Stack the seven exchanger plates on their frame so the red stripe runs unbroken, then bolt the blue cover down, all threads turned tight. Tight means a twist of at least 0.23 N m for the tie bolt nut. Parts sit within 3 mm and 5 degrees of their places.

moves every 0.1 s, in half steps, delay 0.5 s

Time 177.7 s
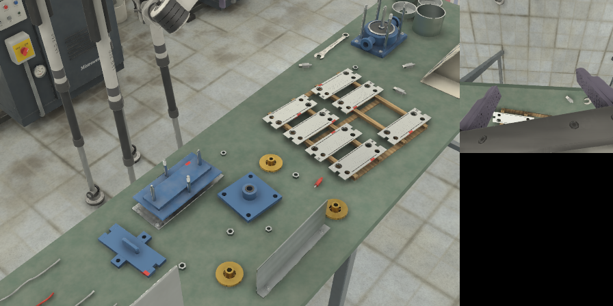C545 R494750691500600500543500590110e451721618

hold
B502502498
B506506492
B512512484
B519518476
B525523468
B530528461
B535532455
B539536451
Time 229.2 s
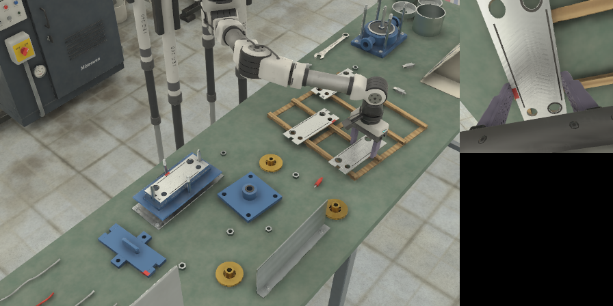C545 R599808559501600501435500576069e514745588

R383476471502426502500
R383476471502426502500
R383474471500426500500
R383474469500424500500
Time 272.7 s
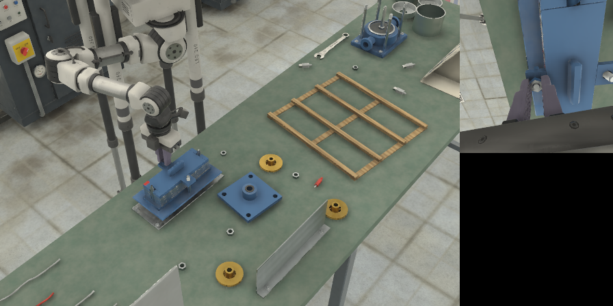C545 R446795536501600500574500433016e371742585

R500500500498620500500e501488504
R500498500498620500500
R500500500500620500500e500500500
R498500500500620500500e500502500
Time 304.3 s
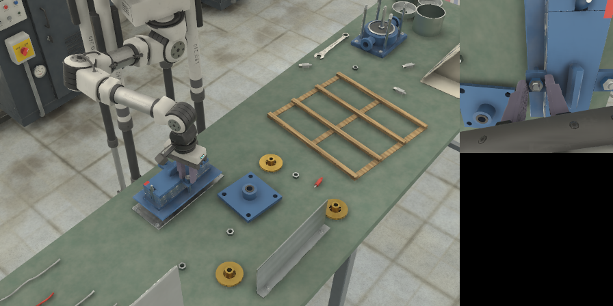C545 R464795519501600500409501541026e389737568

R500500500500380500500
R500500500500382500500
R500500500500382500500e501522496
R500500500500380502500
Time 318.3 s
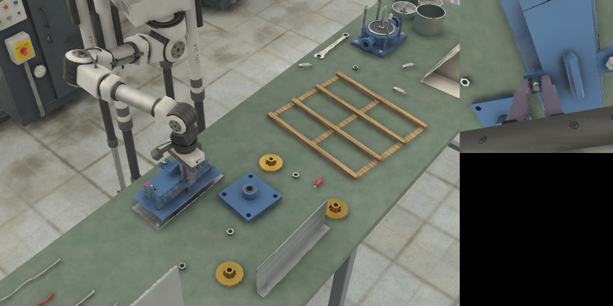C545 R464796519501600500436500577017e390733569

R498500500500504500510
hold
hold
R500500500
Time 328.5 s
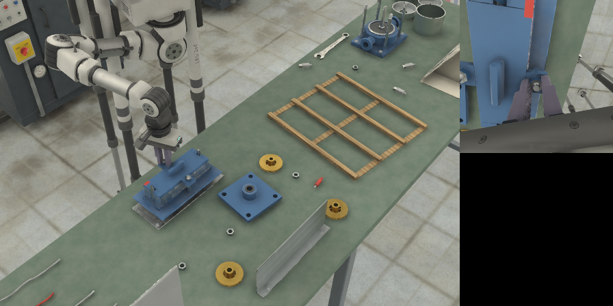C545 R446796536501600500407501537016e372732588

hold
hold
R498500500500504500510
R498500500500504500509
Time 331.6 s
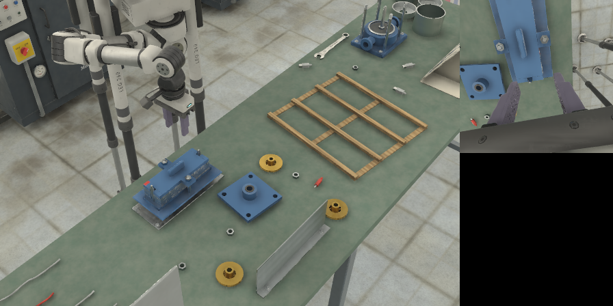C545 R457766540501600500422500562050e380725582

hold
hold
hold
hold
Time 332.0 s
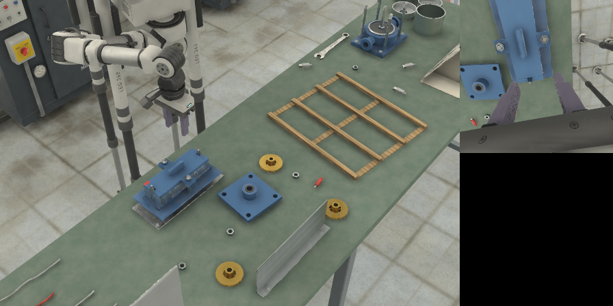C545 R457766540501600500422500562050e380725582

done
